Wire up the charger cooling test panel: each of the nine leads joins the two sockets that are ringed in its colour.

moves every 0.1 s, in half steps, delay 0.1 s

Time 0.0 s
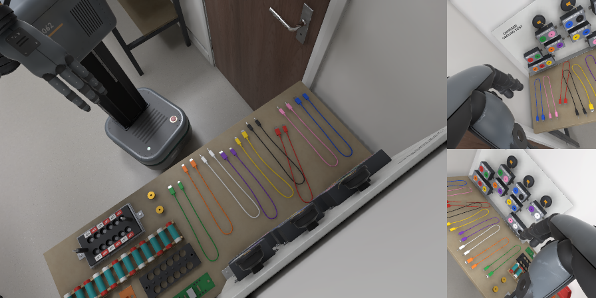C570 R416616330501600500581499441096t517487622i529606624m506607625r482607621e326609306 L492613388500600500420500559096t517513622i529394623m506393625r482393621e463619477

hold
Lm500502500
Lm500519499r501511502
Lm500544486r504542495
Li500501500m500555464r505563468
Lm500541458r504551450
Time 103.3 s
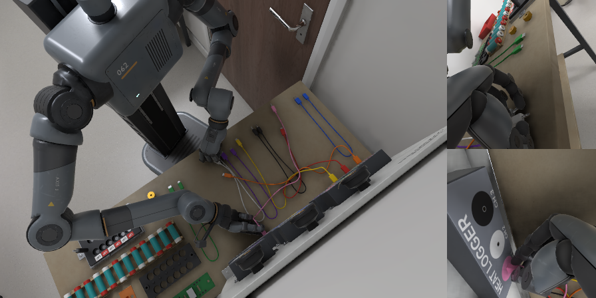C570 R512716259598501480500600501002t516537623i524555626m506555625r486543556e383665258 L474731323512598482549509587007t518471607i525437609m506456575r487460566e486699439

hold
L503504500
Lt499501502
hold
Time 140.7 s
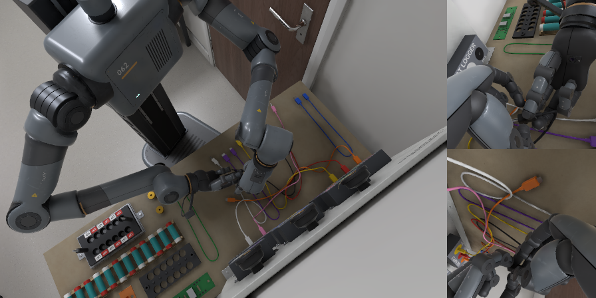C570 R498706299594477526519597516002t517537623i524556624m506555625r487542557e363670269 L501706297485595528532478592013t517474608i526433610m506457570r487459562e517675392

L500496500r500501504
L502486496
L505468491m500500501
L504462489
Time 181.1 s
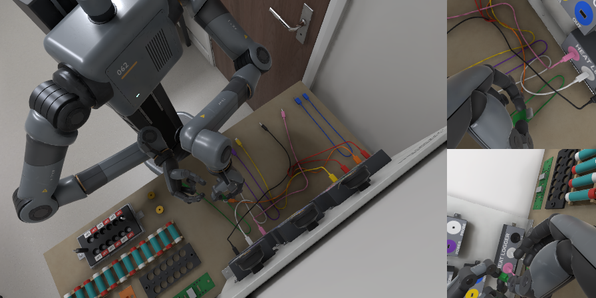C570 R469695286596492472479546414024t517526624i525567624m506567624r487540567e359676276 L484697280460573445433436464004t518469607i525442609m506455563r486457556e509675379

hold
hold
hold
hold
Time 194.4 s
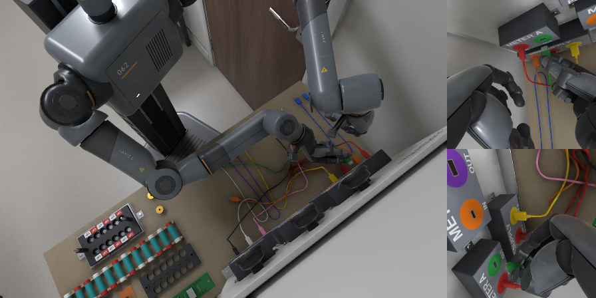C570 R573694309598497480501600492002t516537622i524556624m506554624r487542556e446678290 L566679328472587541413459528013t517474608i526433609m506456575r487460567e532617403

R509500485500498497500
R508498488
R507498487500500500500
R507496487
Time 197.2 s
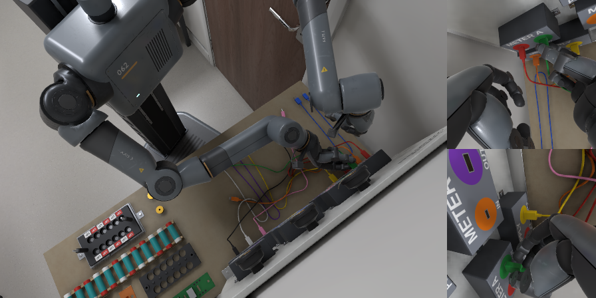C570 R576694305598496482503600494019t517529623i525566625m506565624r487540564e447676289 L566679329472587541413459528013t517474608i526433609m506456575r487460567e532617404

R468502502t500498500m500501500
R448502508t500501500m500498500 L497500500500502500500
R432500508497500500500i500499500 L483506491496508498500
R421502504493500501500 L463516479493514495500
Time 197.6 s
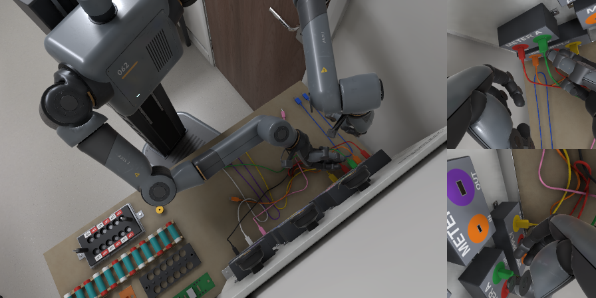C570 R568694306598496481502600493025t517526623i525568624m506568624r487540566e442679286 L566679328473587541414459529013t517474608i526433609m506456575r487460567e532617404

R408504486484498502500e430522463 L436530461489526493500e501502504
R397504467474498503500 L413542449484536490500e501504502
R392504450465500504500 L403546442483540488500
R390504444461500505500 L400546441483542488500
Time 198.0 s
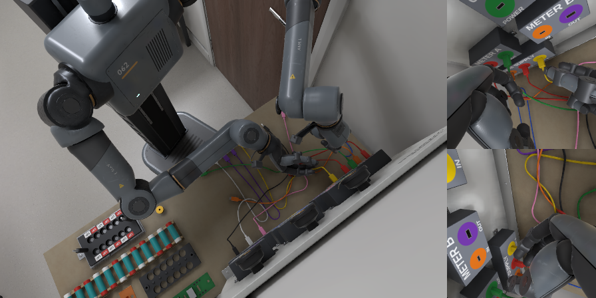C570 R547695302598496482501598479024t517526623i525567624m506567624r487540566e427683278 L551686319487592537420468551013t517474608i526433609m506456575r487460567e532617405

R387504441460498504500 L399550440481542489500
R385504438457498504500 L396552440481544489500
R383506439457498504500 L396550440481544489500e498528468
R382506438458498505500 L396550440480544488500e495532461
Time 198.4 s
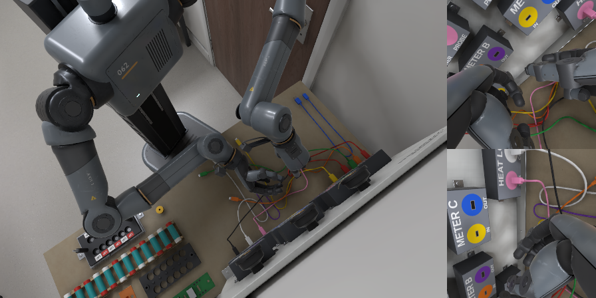C570 R523696289599494485498587450024t517526623i525567624m506567624r487540566e406679266 L529697305506596526439483578013t517474608i526433609m506456575r487460567e532623400

R385504438458498505500 L400550441480542488500e492544458
R387504441458498505500 L403550445481542489500e490546455
R390504445460498504500 L404552443481542489500e484550454
R395506445462500504500 L408554445481540489500e480554452
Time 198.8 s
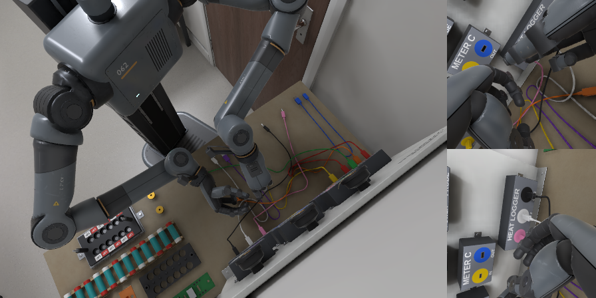C570 R498697276599494489496567426024t517526623i525567624m506567624r487540566e382667260 L508708292520598508467499594013t517474608i526433609m506456575r487460567e531631391

R418504458470500504500 L427556456485532491500
R448502473480498501500 L451552470489522493500
R476500486490500500500 L478542485493512498500
L496530495497504500500
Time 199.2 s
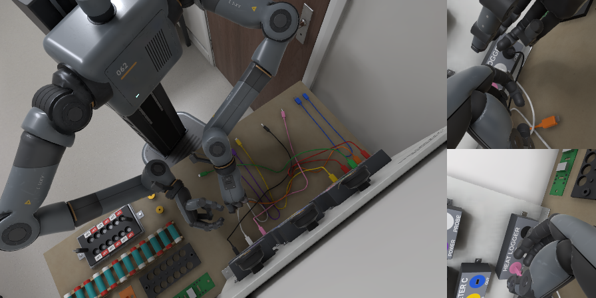C570 R482698268599494491495552415024t517526623i525567624m506567624r487540566e369653259 L493719283526596494488509599013t517474608i526433609m506456575r487460567e526642382

L503516500
hold
hold
hold
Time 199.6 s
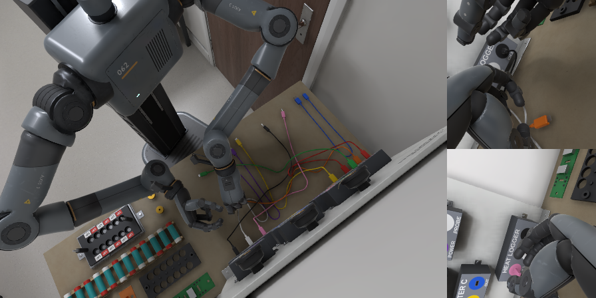C570 R482698267599494490495551414024t517526623i525567624m506567624r487540566e368653259 L493722283526596493488510599013t517474608i526433609m506456575r487460567e525646382

R500500500
hold
L502498499
L502498499
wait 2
L497510502500506500500
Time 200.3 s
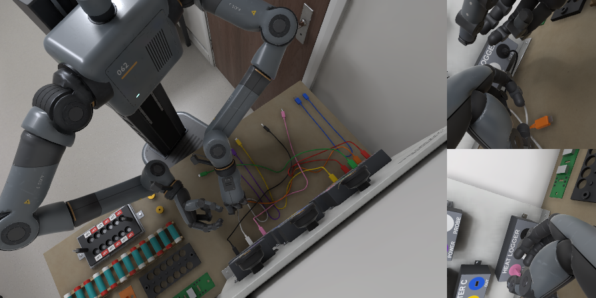C570 R482698267599494490495551414024t517526623i525567624m506567624r487540566e368653259 L493722283526596493488510599013t517474608i526433609m506456575r487460567e525646382

L492522503500510500500
L492530503500510500500
L494534502500508500500e496514498
L497530502
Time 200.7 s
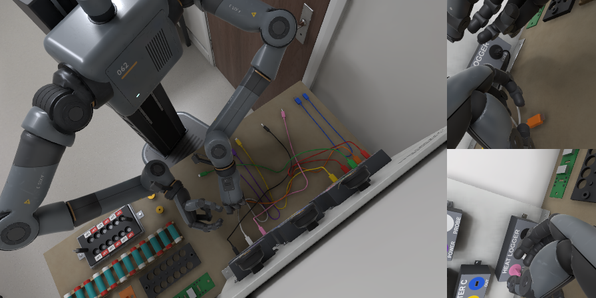C570 R482698267599494490495551414024t517526623i525567624m506567624r487540566e368653259 L492726283526596492494510599013t517474608i526433609m506456575r487460567e525648382

L500522500
L500516500
L500510500
L501506502
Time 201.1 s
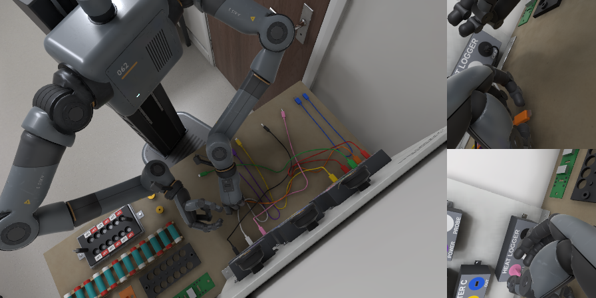C570 R482698267599494490495551414024t517526623i525567624m506567624r487540566e368653259 L492731283526596491496510599013t517474608i526433609m506456575r487460567e524650382

hold
hold
Lt500496501i499505500
hold
Li500505500
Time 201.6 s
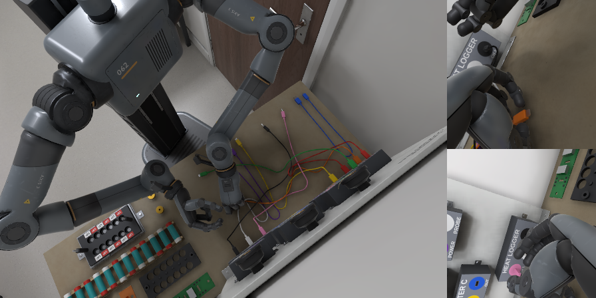C570 R482698268599494490495551414024t517526623i525567624m506567624r487540566e368653259 L492731283526596491496510599010t517472607i526436609m506456575r487460567e524651382

Lt501497500i500505500
Li500505500
Li500505500
Lt501498500i500505500
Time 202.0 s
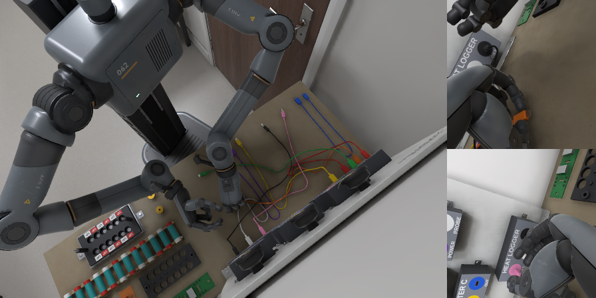C570 R482698267599494490495551414024t517526623i525567624m506567624r487540566e368653259 L492731283526596491496510599003t517469607i525442609m506456575r487460567e524651382

Lt501500500i500501499m500500499r500500499
Lt501496498i500504497m500500497r500500497
Lt501492496i499507495
Lt501491496i499508495m500500497r500500497
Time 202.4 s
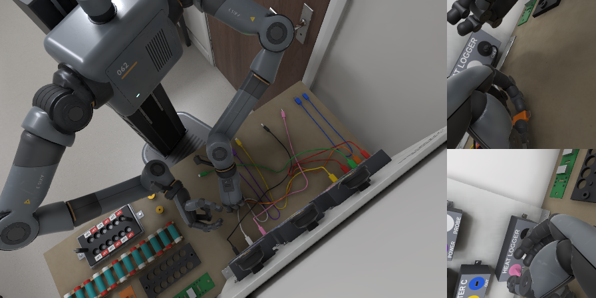C570 R482698267599494490495551414024t517526623i525567624m506567624r487540566e368653259 L492731283526596491495510599002t517468606i525444608m506456573r487460565e524651382

Lt502490497i499510495m500500497r500500497
Lm500500497r500500497
Lm500500497r500500497
Lm500500497r500500497
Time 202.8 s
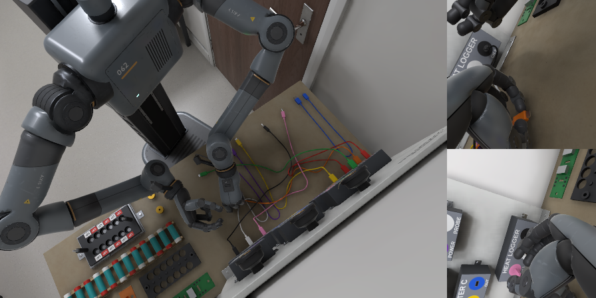C570 R482698267599494490495551414024t517526623i525567624m506567624r487540566e368653259 L492731283526596491495510599001t517468607i525444608m506456570r487460562e524651382

hold
L501500502m500500497r500499497
L500496503
L503490510m500500497
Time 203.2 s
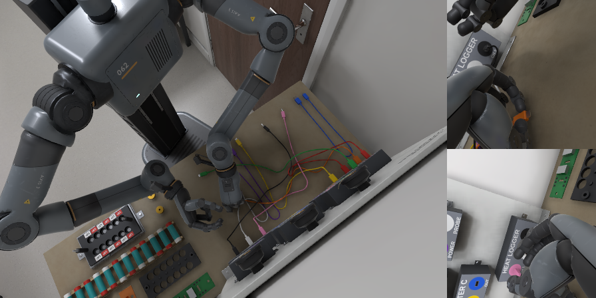C570 R482698267599494490495551414024t517526623i525567624m506567624r487540566e368653259 L492731283526596491495510599001t517468607i525444609m506456566r487459558e524651382

L507486525t501494497i499507496r500499499
L509488541t501497499i500505498m500499498
L511492553r500499499e519486541
L514490553r500499499e519482544
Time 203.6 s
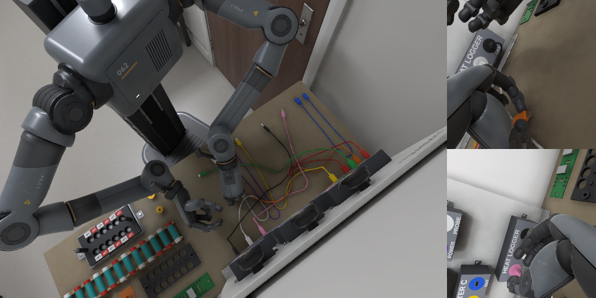C570 R482698267599494490495551414024t517526623i525567624m506567624r487540566e368653259 L493729290526596491495510599002t517468607i525444609m506455564r487458557e527649386

L514480547e518478542
L515466534500494503500e515476534
L518452519497482510500e511474527
L518450504496462518500
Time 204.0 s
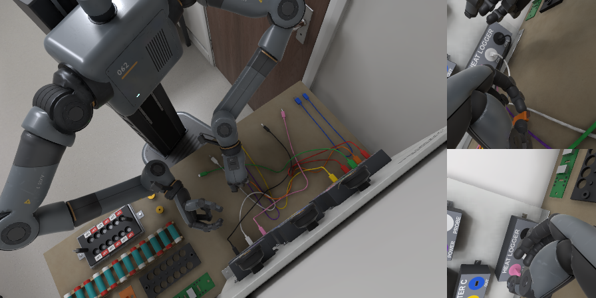C570 R482698267599494490495551414024t517526623i525567624m506567624r487540566e368653259 L496723299525597491492511599002t517468607i525444609m506455563r486457556e531645396

L518458494493442526500
L516466488490428533500t501495498i500505497e495520494
L516470485490424536500t501494498i500506496e493524488
R500500503 L516470485490422536500t501493497e492528486
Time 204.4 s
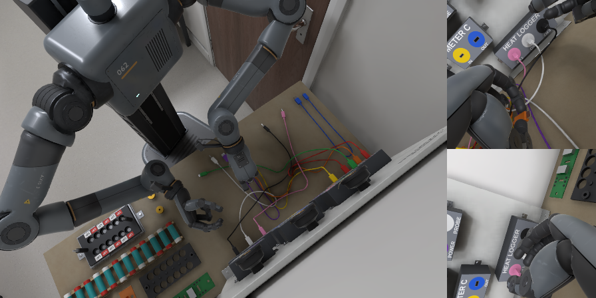C570 R482698267599494490495551414024t517526623i525567624m506567624r487540566e368653259 L500714297506600493447510584002t517468607i525444609m506455563r486457556e531645398

R502500506 L516470488489418537500t501492497i499508495e489528483
R505496522501500502500 L515472490490420536500t502491496
R510494545504502502500 L512474493493424536500t502490496i499510494
R517490570504504502500 L512476498496428537500
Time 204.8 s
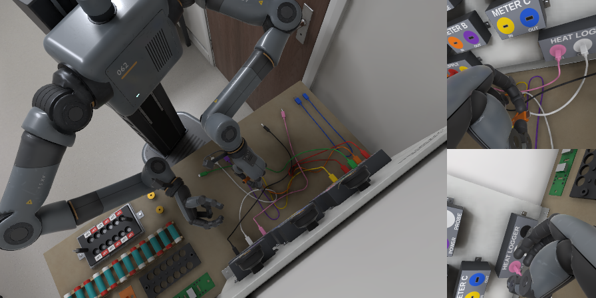C570 R483697271599494490494552415024t517526623i525567624m506567624r487540566e369654259 L502708294485597483408493539002t516468607i525444609m506455563r486457556e529651395

R522488592505504503500 L510476503497428538500t502489496i499511494e490520487
R524486598505504503500 L507476505499432537500
R525486595507504502500 L508476504499432537500
R520490576505504503500 L507476505499432537500
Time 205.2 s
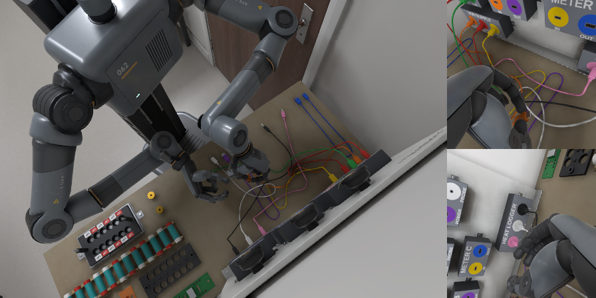C570 R487695290599497486490555417024t517526623i525567624m506567624r487540566e377670263 L504702295470590468407466489002t516468608i525444610m506455563r486457556e527656392

R511494550 L507478505499434537500
R506498523 L504482505498446530500e493514498
R502500509502500499500 L502488503501462520500
L500492500500480510500t502490496i499510494
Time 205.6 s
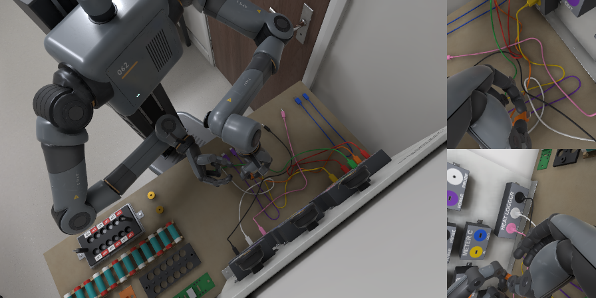C570 R489694299599499485488557419024t517526623i525567624m506567624r487540566e385681268 L505698295467582453431445453002t516468608i525444610m506455563r486457556e525662392

Lt502494498i500507496
Lt502495498i500506496
L500500500500500500500
hold
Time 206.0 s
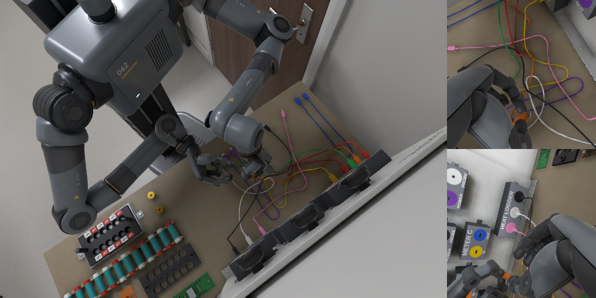C570 R489694299599499485488557419024t517526623i525567624m506567624r487540566e385681268 L505697295467581451436443449002t516468608i525444610m506455563r486457556e524662392

hold
hold
hold
hold
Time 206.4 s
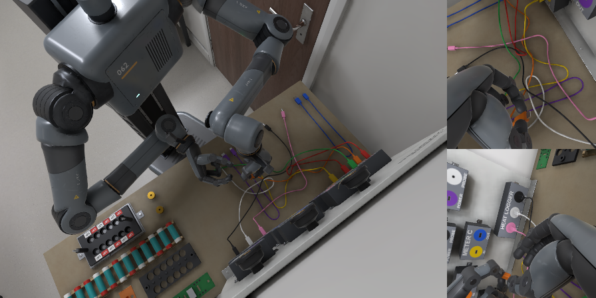C570 R489694299599499485488557419024t517526623i525567624m506567624r487540566e385681268 L505697295467581451436443449002t517468608i525444609m506455563r486457556e524662392

hold
hold
hold
hold
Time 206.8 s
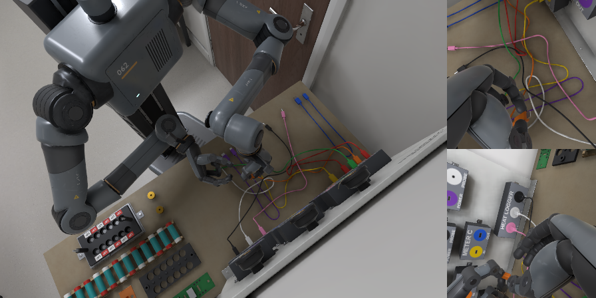C570 R489694299599499485488557419024t517526623i525567624m506567624r487540566e385681268 L505697295467581451436443449002t517468608i525444609m506455563r486457556e524662392

hold
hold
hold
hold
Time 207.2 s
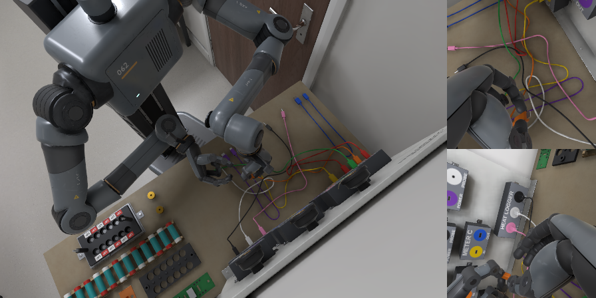C570 R489694299599499485488557419024t517526623i525567624m506567624r487540566e385681268 L505697295467581451436443449002t517468608i525444609m506455563r486457556e524662392

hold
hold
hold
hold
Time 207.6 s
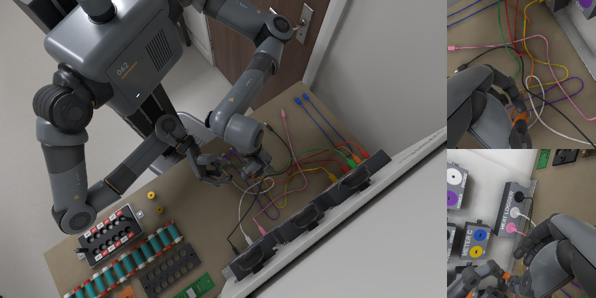C570 R489694299599499485488557419024t517526623i525567624m506567624r487540566e385681268 L505697295467581451436443449002t517468608i525444609m506455563r486457556e524662392

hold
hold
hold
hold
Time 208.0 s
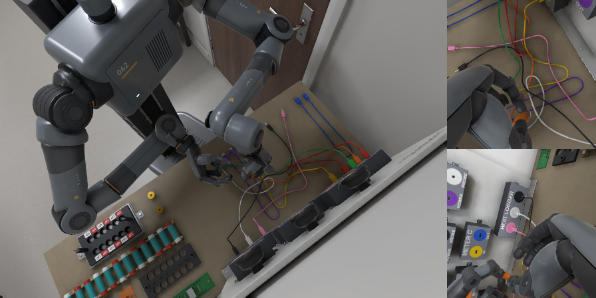C570 R489694299599499485488557419024t517526623i525567624m506567624r487540566e385681268 L505697295467581451436443449002t517468608i525444609m506455563r486457556e524662392

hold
R510502497
R522506493499502498500
R538512490498504497500
R550514489499506498500
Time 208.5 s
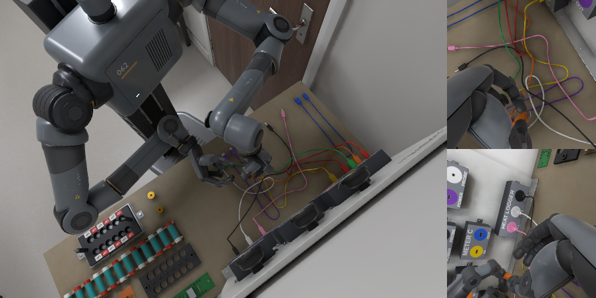C570 R492694298599498484488557419024t517526623i525567624m506567624r487540566e386682269 L505697295467581451436443449002t517468608i525444609m506455563r486457556e524662392

R548510490499504498500
R539508495
R526504497
R514502499
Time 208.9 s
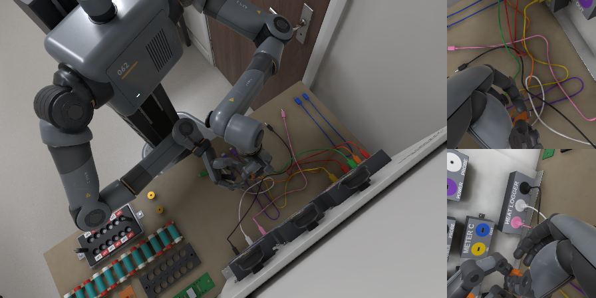C570 R502697296598496481487556419024t517526623i525567624m506567624r487540566e394685271 L505697295467581451436443449002t517468608i525444609m506455563r486457556e524662392

hold
Lt502494498i500507496
Lt502492497i500508495
hold
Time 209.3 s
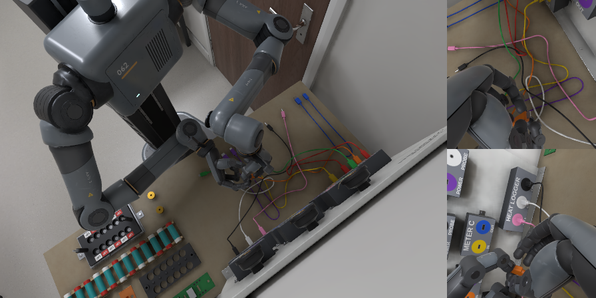C570 R503697296598496482487557419023t517527623i525567624m506567624r487540566e396685271 L505697295467581451436443449002t517468608i525444609m506455563r486457556e524662392

Rt500501500i500498500m500498500
Rt500504500i500496500m500496500
Ri500496500
R502500499t500504500i500496500m500496500 Lt501495498i499506496
Rt500503500i500496500m500496500
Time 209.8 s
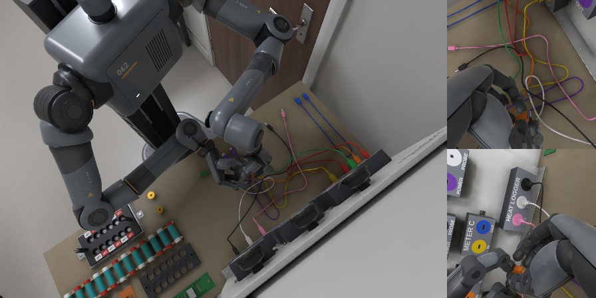C570 R503697296598496482487557419016t517530623i525563624m506563624r487540566e396685271 L505697295467581451436443449002t517468608i525444609m506455563r486457556e524662392

Rt500503500i500496500m500496500
Rt500503500i500495500m500496500
Rt500504500i500495500m500496500
Rt500499500i500495500m500496500
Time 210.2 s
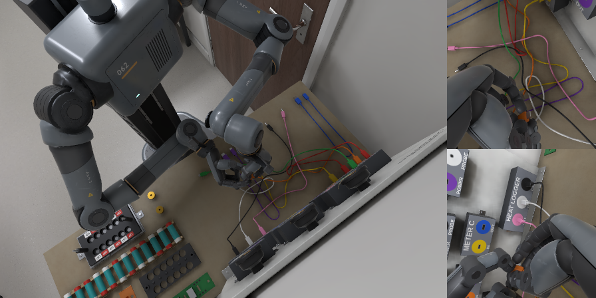C570 R504697296598496482487557419008t517533623i525558625m506558624r487540566e396685271 L505697295467581451436443449002t516468608i525444609m506455563r486457556e524662392

Ri500495500m500496500
Ri500500499m500496500
Rt500502500i500498499m500501500
Rt502518495i499491497m500494497r500501499 L500500500
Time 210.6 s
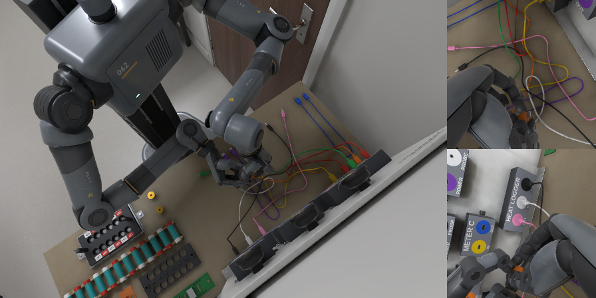C570 R504697296598497482487557419006t517532624i524556625m506554625r487540566e396685271 L505697295467581451436443449002t516468608i525444609m506455563r486457556e524662392

Rt504532486i499483493m500487492r500500497
Rt506540478i498477489m500481488
Rt506538479r500500497
Rt506538479i498476488m500481489r500500497
